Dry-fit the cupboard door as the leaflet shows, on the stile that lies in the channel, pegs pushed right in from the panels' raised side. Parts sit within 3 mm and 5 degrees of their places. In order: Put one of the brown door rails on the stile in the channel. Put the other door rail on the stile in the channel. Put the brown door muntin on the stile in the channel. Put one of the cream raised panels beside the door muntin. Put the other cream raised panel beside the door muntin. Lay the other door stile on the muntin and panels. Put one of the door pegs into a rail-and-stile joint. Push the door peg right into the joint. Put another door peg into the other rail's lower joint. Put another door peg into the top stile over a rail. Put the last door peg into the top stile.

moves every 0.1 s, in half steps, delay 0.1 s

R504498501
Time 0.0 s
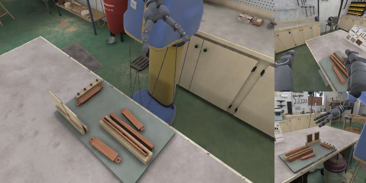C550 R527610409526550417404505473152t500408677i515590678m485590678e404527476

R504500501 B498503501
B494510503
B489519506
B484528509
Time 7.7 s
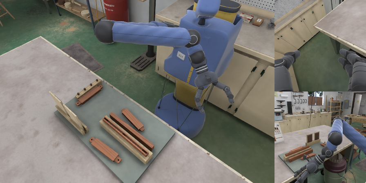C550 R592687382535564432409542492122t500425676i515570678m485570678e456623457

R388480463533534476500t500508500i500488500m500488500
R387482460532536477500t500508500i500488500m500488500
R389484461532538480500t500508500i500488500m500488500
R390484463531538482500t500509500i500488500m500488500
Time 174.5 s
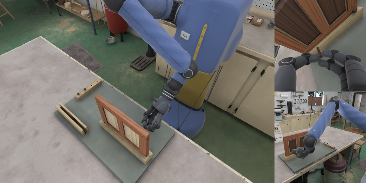C550 R509698354446559440471554579000t500486658i515512661m485504658e483575439

R516510440512486523500e591478469
R493510452e537496484
R480508468502498501500i500492496
R483504486
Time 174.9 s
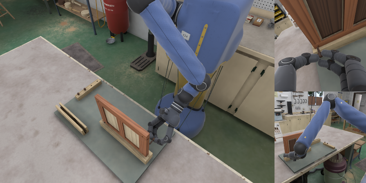C550 R514701340442554439453538579000t500486658i515512661m485504658e503572431

Rt500504498
Rt500502499i500494497m500502501
R505496504t500501499
R503502503501502498500
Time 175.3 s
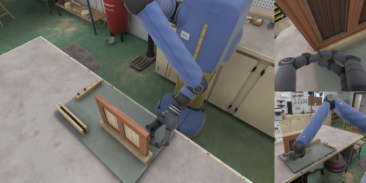C550 R512702338443555439453538579000t500486659i515512661m485505658e501573431

R503508500504506495500t500502499i500495497
R503512497505506494500
R498512493504504495500
R495508493
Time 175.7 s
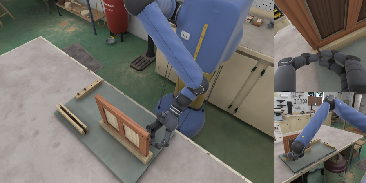C550 R512703338442558443456538582001t500485659i515511661m485506659e501574430

R498504496
hold
hold
hold
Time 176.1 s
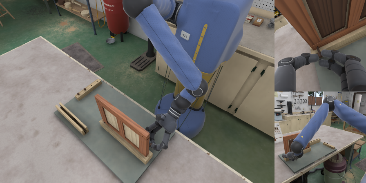C550 R511705337442559443457537582001t500485659i515511660m485506659e500576430

hold
hold
R502498504
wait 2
R501500498
R500502494
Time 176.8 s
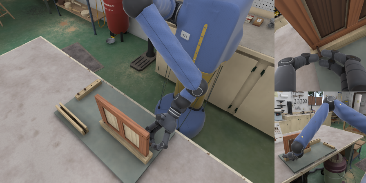C550 R511705337443559443457537582001t500485659i515511660m485506659e500576430

R498504493
R498504496
R500500497
R500498497
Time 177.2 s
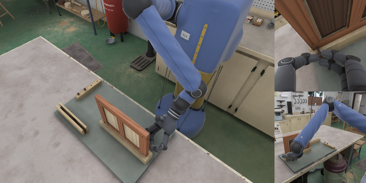C550 R510706336442559443457537582001t500485659i515511660m485506659e499577429

hold
R500498500
hold
hold
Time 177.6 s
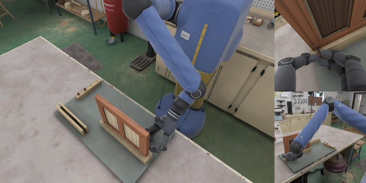C550 R510707335442559443457537582001t500485659i515511660m485506659e499577429

R497496495
R492496488
R492498491
hold
